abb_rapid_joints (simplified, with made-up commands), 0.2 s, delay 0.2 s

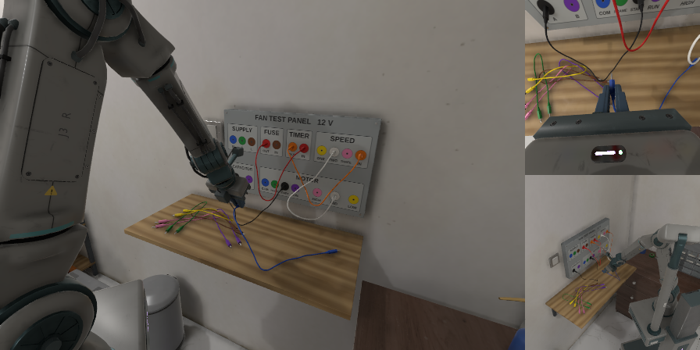R joints -35 14 5 128 139 -3 -138, 452 321 154, 46 37 -80, 62 -79 -1, 9. Torso joints 554. Base. Camera 212 -313 487, 42 84 -34, 90 -44 2
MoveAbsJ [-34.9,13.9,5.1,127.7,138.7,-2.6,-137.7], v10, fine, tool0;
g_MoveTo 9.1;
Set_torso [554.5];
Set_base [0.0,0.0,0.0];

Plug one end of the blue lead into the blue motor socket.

MoveAbsJ [-24.3,27.5,19.6,107.2,136.6,-13.0,-139.3], v500, fine, tool0;
g_MoveTo 0.3;
Set_torso [555.6];
